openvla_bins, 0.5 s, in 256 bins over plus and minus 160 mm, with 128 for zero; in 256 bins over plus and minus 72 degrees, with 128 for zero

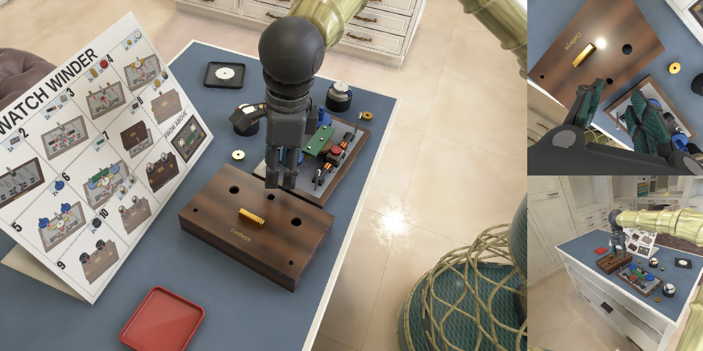R 29 -14 729, -4 66 75, 0 -75 66, 47. Base. Camera 653, 3 -65 -76

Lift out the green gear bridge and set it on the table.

177 69 174 131 80 73 107 128 128 128
